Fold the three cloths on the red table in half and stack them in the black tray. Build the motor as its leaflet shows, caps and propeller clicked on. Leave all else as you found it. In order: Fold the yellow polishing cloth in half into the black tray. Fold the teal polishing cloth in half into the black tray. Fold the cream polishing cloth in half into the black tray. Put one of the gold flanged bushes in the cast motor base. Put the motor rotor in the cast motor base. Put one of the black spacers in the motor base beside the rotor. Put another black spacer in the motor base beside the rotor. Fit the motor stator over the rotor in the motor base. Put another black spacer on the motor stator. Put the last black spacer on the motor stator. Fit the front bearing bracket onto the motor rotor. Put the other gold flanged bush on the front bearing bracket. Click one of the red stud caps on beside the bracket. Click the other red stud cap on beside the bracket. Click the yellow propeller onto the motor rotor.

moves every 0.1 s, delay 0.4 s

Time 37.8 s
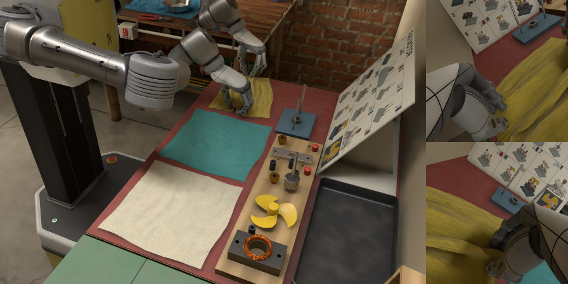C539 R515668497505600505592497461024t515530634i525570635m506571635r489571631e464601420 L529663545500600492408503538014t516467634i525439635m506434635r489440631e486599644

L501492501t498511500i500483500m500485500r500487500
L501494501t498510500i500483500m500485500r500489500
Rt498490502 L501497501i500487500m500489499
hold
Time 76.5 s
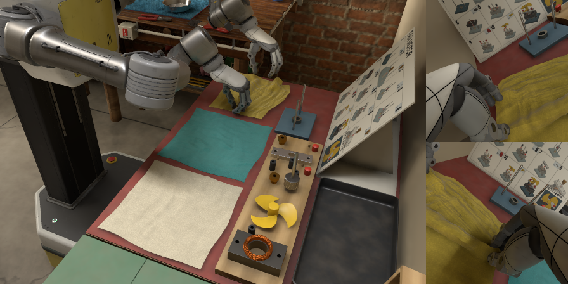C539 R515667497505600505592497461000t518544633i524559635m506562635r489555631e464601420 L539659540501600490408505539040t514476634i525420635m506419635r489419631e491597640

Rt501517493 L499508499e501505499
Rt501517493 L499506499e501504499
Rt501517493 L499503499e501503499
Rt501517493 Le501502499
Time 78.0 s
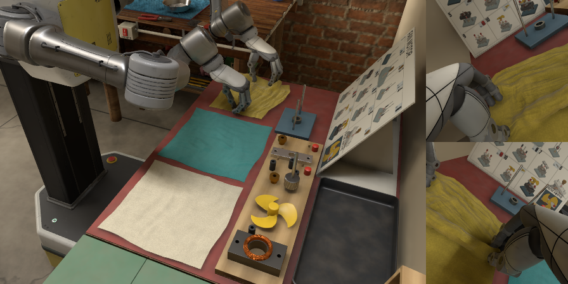C539 R515667498505600505592497461000t518544633i524559635m506562635r489555631e464601420 L540667539501600491408504539043t514479634i525420635m506420635r489419631e492601638

Rt501517493 Lt499496500i500503500m500504500r500505500
Rt501517493 Lt498503502i500501501r500505500
Rt501517493 Lt498506502i500499501m500503501r500505500
Rt501517493 L498501500t498506502
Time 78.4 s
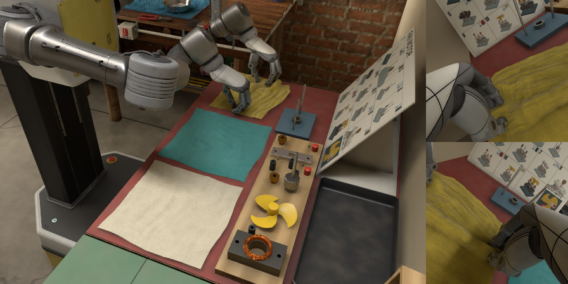C539 R515667498505600505592497461000t518544633i524559635m506562635r489555631e464601420 L540668539501600490408504539017t517461631i524431633m506426634r489425631e492602638

Rt501517493 Lt498505501i500499500
Rt501517493 Lt498506502i501497501m500500501r500497500
Rt501517493 Lt498509502i501494501m500498501r500493500
Rt501517493 Lt498509502r500493500
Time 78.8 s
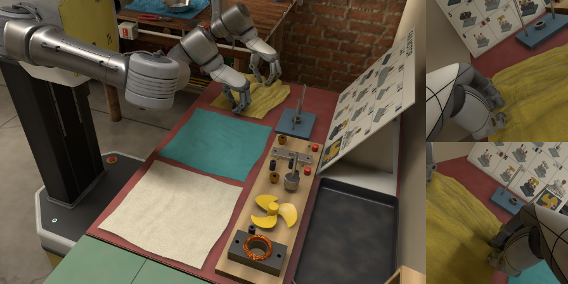C539 R515667497505600505592497461000t518544633i524559635m506562635r489555631e464601420 L540668539502599490408505539013t517460632i524433634m506428634r489431631e492602638

Rt501517493 Lt498510501i500496500m500497500
Rt501517493 Lt498512501r500498500
Rt501517493 Lt498513501m501497500
Rt501517493 Lt498513502m501497501
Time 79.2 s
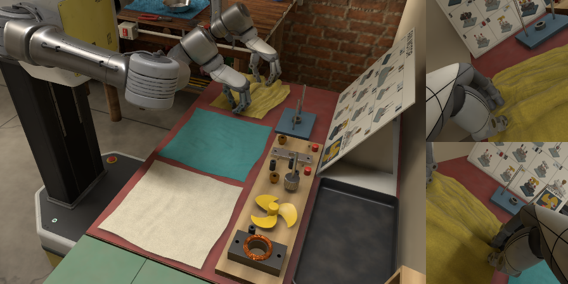C539 R515667497505600505592497461000t518544633i524559635m506562635r489555631e464601420 L540668539502599490408506539019t516464633i525430635m506428635r489430631e492602638

Rt501517493 Lt499507502i500499500m500498501r500502500
Rt501517493 Lt500497500i500503499m500501500r500505500
Rt501517493 Lt500489498i499508499m500504499
Rt501517493 Lt501483495i499511497m500506498
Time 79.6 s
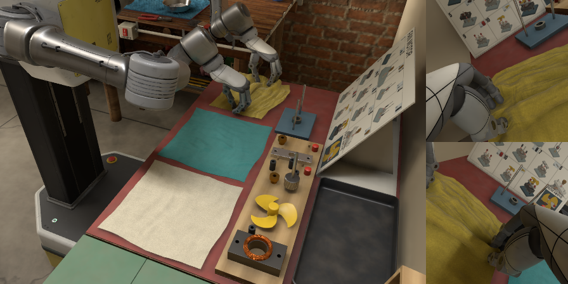C539 R515667497505600505592497461000t518544633i524559635m506562635r489555631e464601420 L540668539501599490408505539025t516467632i525426635m506426635r489425631e492602638

Rt501517493 Lt501484495i499509498m499506498r500502500
Rt501517493 Lt500490497m499506499r500502500
Rt501517493 Lt498501501i500500501m500504500r500503500
Rt501517493 Lt498506503i500498501m500502501
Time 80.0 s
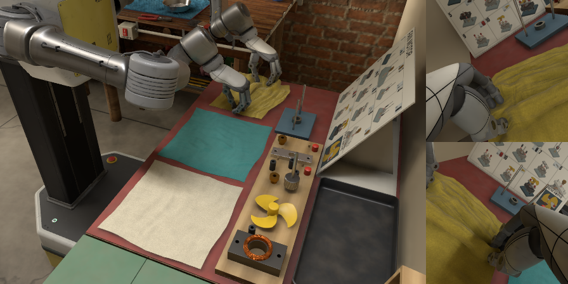C539 R515667498505600505592497461000t518544633i524559635m506562635r489555631e464601420 L540668539501600490408505539024t516467633i525429634m507426635r489429631e492602638

Rt501517493 Lt498507503r500503500
Rt501517493 Lt498507503i501498501
Rt501517493 Li501498501r500502500
Rt501517493 Lt499504501
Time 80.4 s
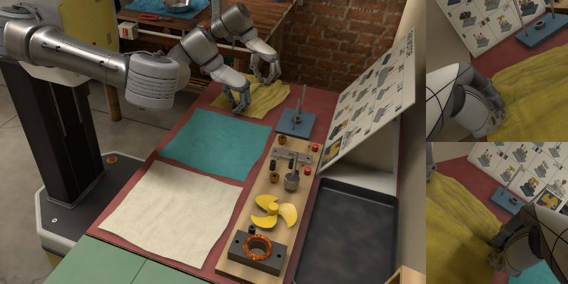C539 R515667497505600505592497461000t518544633i524559635m506562635r489555631e464601420 L540668539502599490408505539004t518453629i524436633m506431634r489432631e492602638

Rt501517493 Lr500501500
Rt501517493
Rt501517493 L499499500500500501500t499507502i500498501m500499501r500496500
Rt501517493 Lt499505502r500497500
Rt501517493 Lt500498500i500502500m500501500r500501500
Rt501517493 Lt501490497i499507498m500503499
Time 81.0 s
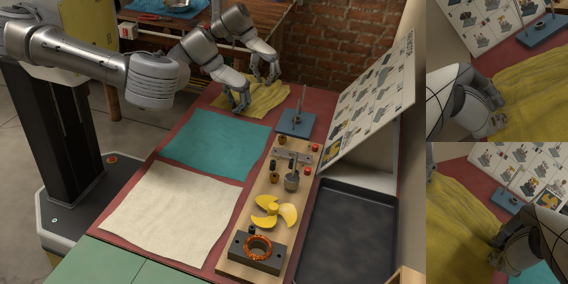C539 R515667497505600505592497461000t518544633i524559635m506562635r489555631e464601420 L540668539502599490408505539012t517460632i525433635m506431634r489435631e492602638

Rt501517493 Lt500491497
Rt501517493 Lt501486495i499508497m500505498
Rt501517493 Lt500489496i499507498
Rt501517493 Lt500490496r500501500
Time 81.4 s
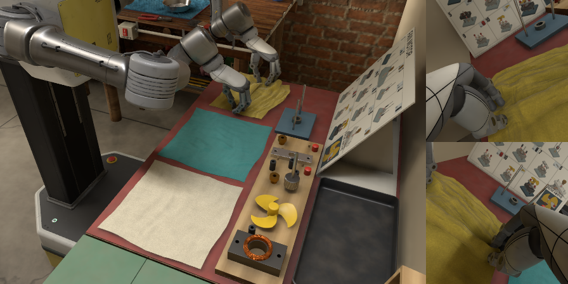C539 R515667497505600505592497461000t518544633i524559635m506562635r489555631e464601420 L540668539501599490408505539014t517462633i525433635m506431635r489434632e492602638

Rt501517493 Lt500491497m500503500
Rt501517493 Lt500491496i500506498m500504499r500502500
Rt501517493 L499499500t500491497
Rt501517493 Lt500491497m500505499
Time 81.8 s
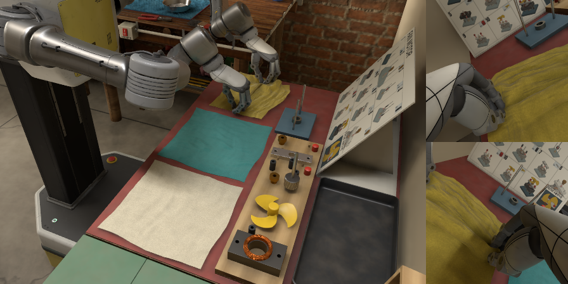C539 R515667498505600505592497461000t518544633i524559635m506562635r489555631e464601420 L540668539501599490408505539000t518452630i524439633m506434634r489436631e492602638

Rt501517493 L499499499t500491497i499506498r500501500
Rt501517493 Lt500490496i499507498r500501500
Rt501517493 Lt500490496m500505498r500502500
Rt501517493 Lt500491496i499507498
Rt501517493 L499499500t500491496m500503499
Rt501517493 L499498500t500491496r500501500
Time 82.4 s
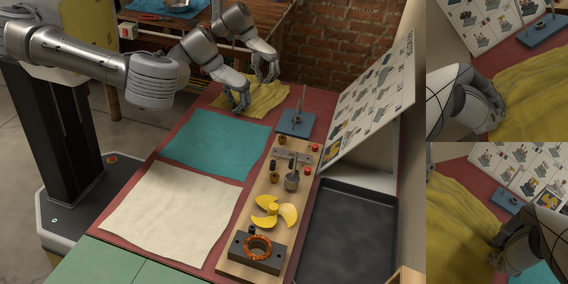C539 R515667497505600505592497461000t518544633i524559635m506562635r489555631e464601420 L540668539501599490408505539000t519451631i524440633m507435634r489438631e492602639

Rt501517493 Lt500491496i499508497
Rt501517493 L499497500t500491496r500501500
Rt501517493 Lt500491496
Rt501517493 L499497499t500491496m500501500
